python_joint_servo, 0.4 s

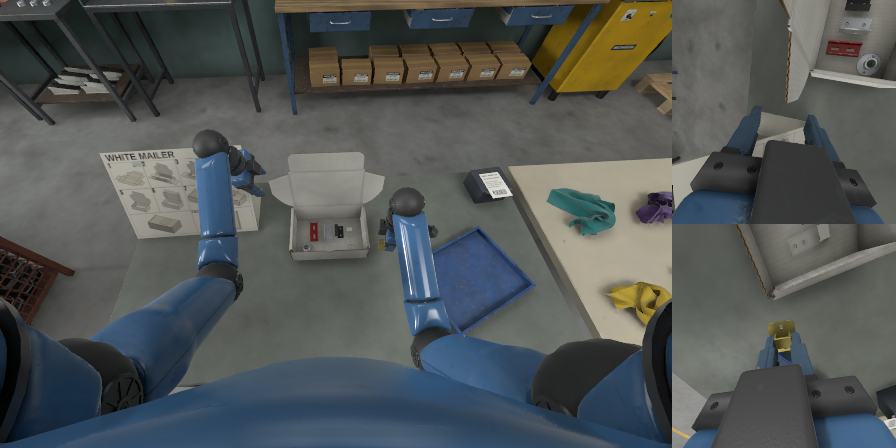R joints -8 8 106 0 -111 -75, 482 -162 114, 6 1 -100, 99 -13 6, 21. L joints 9 29 87 17 -100 -93, 651 237 197, 30 -25 -92, -95 -5 -29, 63. Torso joints 729. Base. Head 0 58. Camera 99 0 841, 53 0 -85, 0 -100 0
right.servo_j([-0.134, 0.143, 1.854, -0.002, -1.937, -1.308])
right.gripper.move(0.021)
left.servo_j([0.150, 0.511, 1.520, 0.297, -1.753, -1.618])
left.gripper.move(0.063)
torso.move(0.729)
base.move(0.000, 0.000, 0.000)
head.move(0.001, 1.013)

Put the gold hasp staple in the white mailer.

right.servo_j([-0.341, 0.293, 1.661, -0.003, -1.930, -1.214])
right.gripper.move(0.000)
